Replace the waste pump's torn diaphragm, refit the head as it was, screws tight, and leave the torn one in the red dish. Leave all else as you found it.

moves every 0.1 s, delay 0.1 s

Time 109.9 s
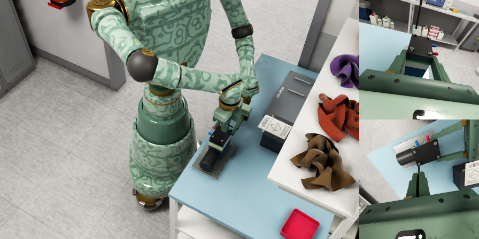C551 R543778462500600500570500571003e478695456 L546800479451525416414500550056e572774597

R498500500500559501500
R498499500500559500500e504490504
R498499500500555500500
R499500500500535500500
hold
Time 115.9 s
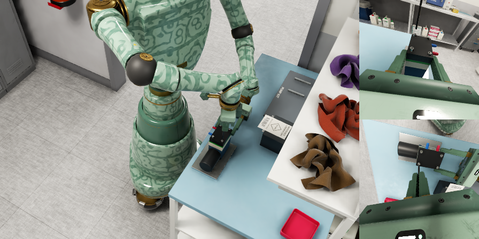C551 R544778463500600500522500597003e476699455 L546800479451525416413500550056e572774597

R499499499500559500500
R498499500500559500500
R498500500500559501500e507482507
R498500500500560501500
R499499500500559500500e503490504
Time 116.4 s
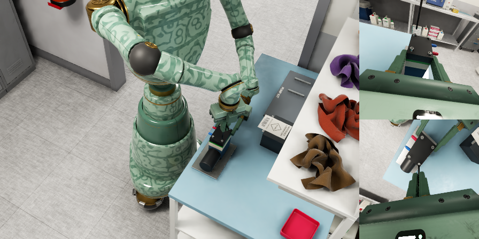C551 R543778462500600500597500524003e479690458 L546800479451525416413500550056e572774597

R498500501500555500500
R498500500500535500500
R500499500500513500500
hold
hold
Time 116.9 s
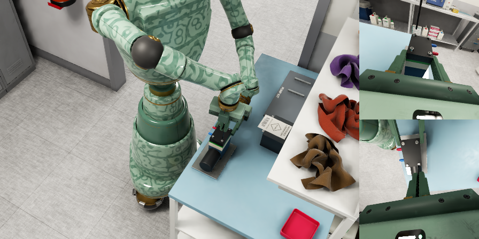C551 R543777462500600500592500460003e481686460 L546800479451525416413500550056e572774597

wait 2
R499505500
R499509500
R500510501
R500508501
hold
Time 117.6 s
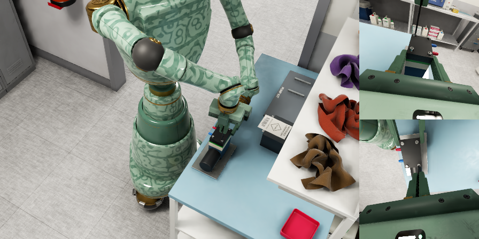C551 R543781462500600500592500460003e481688460 L546800479451525416413500550056e572774597

hold
R500501500
hold
R500501500500488500500
R501501500500466500500
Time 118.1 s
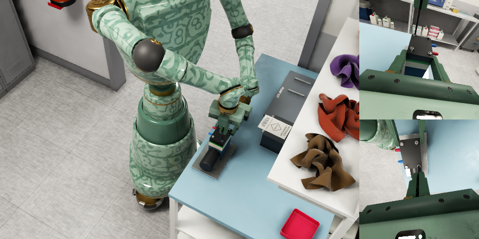C551 R543781462500600500593500462003e482689460 L546800479451525416413500550056e572774597

R501500500500450499500
R501500500500444499500
R501500500500444499500
R501500501500445500500
R501500501500445500500
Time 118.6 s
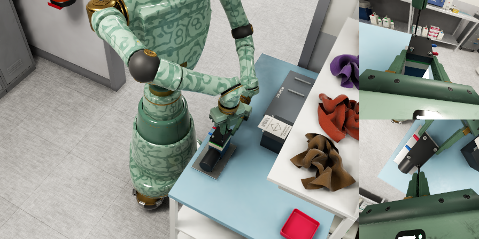C551 R543782462500600500585500552003e478696457 L546800479451525416413500550056e572774597

R501500501500445500500e497511498
R500500501500444499500
R500500501500444499500
R500500501500444500500
R500500501500445500500
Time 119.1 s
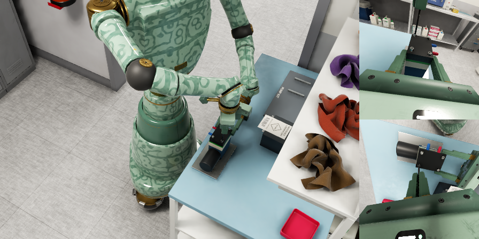C551 R544782463500600500499500600003e476703455 L546800479451525416413500550056e572774597

R499500501499445500500
R499500501499444499500
R499499500500444499500
R499499500500444500500
R499500500499444500500e498508500
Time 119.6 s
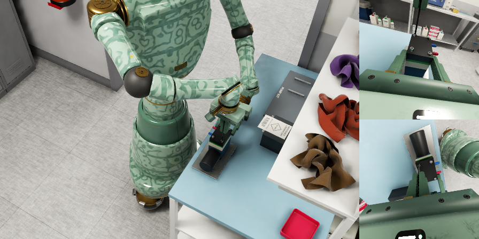C551 R543782464500600501413500550003e474711454 L546800479451525416413500550056e572774597

R499500499499444499500
R499500499499445499500
R499499499499444499500
R499499499499444499500
R499499498499444499500
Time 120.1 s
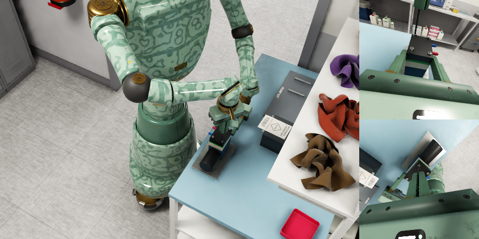C551 R542782464500600500413500451003e472716455 L546800479451525416413500550056e572774597

R499500498499444499500
R500500498499444499500
R500497498499457500500
R500492499499480500500
R500490500499508499500
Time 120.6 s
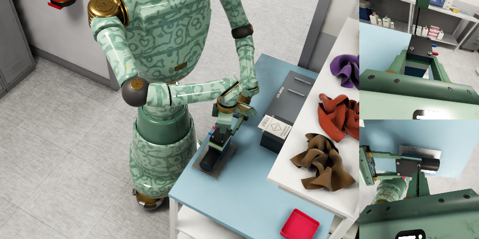C551 R542781463499600500485500401003e471721455 L546800479451525416413500550056e572774597

R500493503500534500500
R500496506501550500500
R501498508501555500500
R501499510501555500500e504483499
R500499511500556500500e506483500
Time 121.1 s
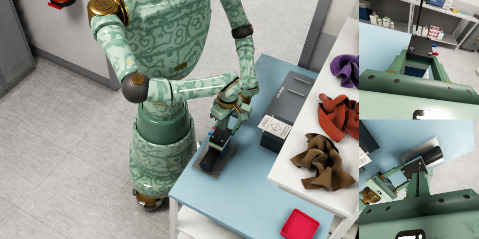C551 R542778465500600500423500437003e471716454 L546800479451525416413500550056e572774597

R500499512500556501500
R500500513501556501500
R501499514500556500500
R500499514500556500500
R500499513500556500500
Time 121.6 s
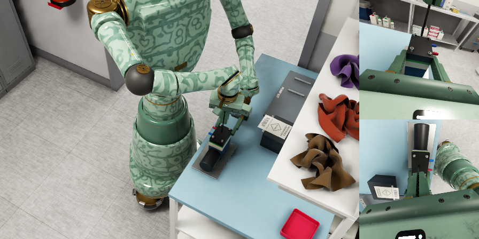C551 R543778472500600499406500535003e475708455 L546800479451525416413500550056e572774597

R500499513501556500500
R500499513501556500500
R500499511500555500500
R500499510500556500500
R499500509500556500500e508482506
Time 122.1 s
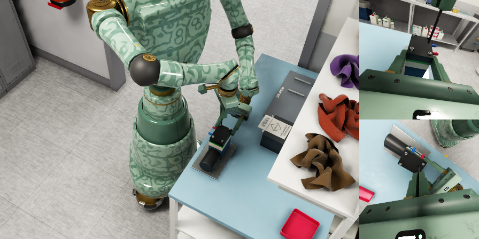C551 R543778478500600499483501599003e479700457 L546800479451525416413500550056e572774597

R499500506500556501500e508481507
R499499504501555501500e507481507
R499499503500556500500 Le495502501
R498500501500556500500
R498500500500556500500
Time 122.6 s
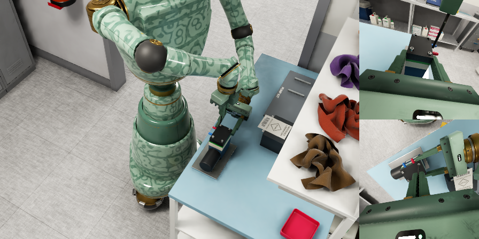C551 R543778481500600499576501565003e483690460 L546800479451525416413500550056e571774597

R498500500500556500500
R498499500500544500500
R499499500500522500500
hold
hold
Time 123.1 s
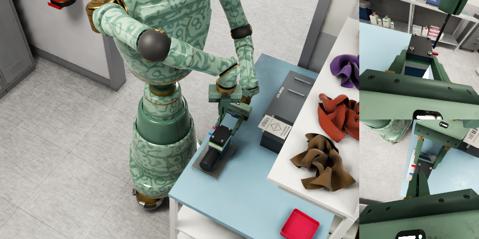C551 R543778481500600500600500498003e485683464 L546800479451525416413500550056e571775597

hold
R500505499500498500500
R501510499500496500500
R501510500
R501508500500495500500
R501504500500476500500
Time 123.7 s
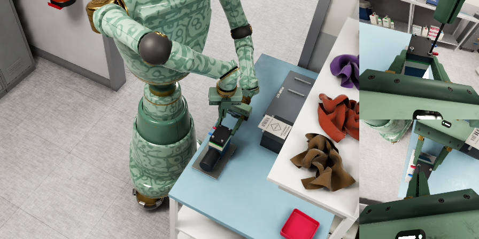C551 R543781480500600500600500502003e486686463 L546800479451525416413500550056e571775597

R501501501500455499500
R501500501500445499500
R501500501500443499500
R501500501500442500500
R501500501500443500500
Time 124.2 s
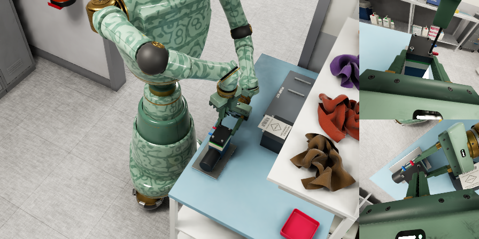C551 R543782481500600499571501571003e484693460 L546800479452525416413500550056e571775597

R501500501500443500500
R500500501501442499500
R500500501500443499500e494511496
R500500501500443499500
R500500501500443500500
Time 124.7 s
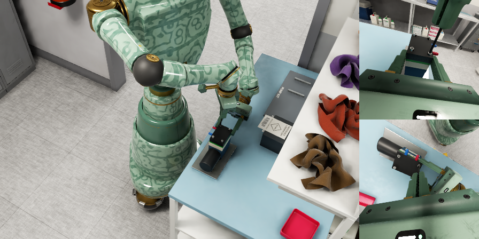C551 R543782481500600500472500596003e481702458 L546800479452525416413500550056e571775597

R499499500500443499500
R499499500499444499500
R499499500499443499500
R499500499499443499500
R499500499500443499500
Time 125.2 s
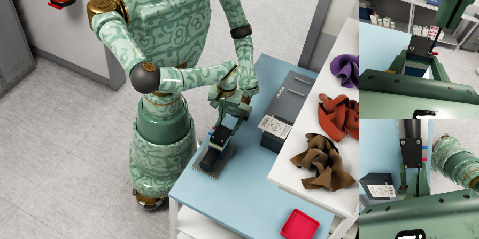C551 R543782482500600500402500522003e478709457 L546800479452525416413500550056e571775597

R499500499499444499500
R500499499499443499500
R500499498499443499500
R500500498499443499500
R500500498499443499500
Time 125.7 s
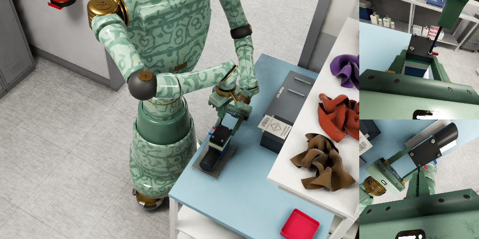C551 R542782482499600500434500425003e476716456 L546800479452525416413500550056e571775597

R501500498499443499500
R501499498499443499500
R501498498500447499500
R501495498500466499500
R501491499499491499500
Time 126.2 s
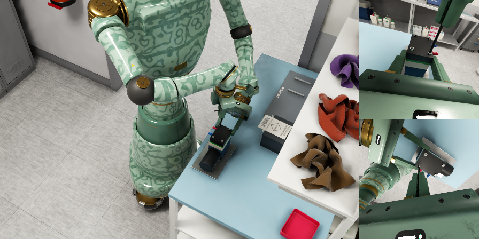C551 R542782481499600500531501405003e475722457 L546800479452525416413500550056e571775597

R500491501499522499500
R499494503500547500500
R500497503501558500500
R500498502501558500500
R500499502500559500500
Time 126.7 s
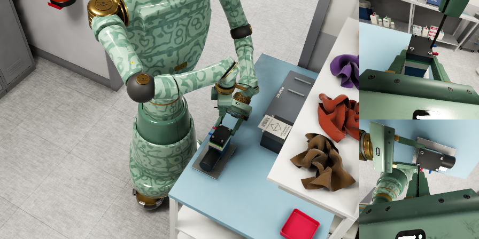C551 R542779481500600500485500401003e475717456 L546800479452525416413500550056e571775597

R501499502500559501500
R501499501501559501500
R501499500500559500500
R501499501500559500500
R501499501500559500500
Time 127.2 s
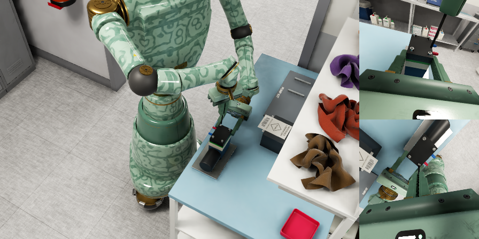C551 R543779482500600500405500469003e477709456 L546800479452525416413500550056e571775597

R501499500500559500500
R501499500500559500500
R501499500500559500500e507482504
R501499499501560501500
R500499499501560500500
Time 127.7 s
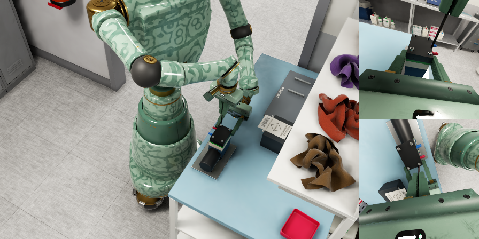C551 R543778482500600499429501571003e480701457 L546800479452525416413500550056e571775597

R500499499500559500500
R499499499500559501500
R499499499500559501500
R500499499500560500500e507479508
R499500499500559500500
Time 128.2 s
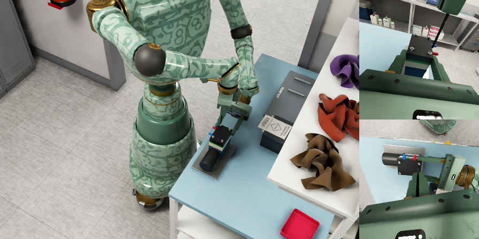C551 R544778481500600500532500595003e483692460 L546800479452525416413500550056e571775597

R498500500500559500500
R498500500500559501500
R499499500500559501500e505487508
R499499500499555500500
R499499500499534500500e501492504
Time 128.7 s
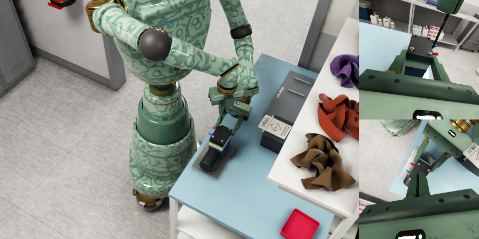C551 R543778480500600500599500514003e486683465 L546800479452525416413500550056e571774597

R499499500500512500500
hold
hold
R500505501500502500500
R500510501500504500500
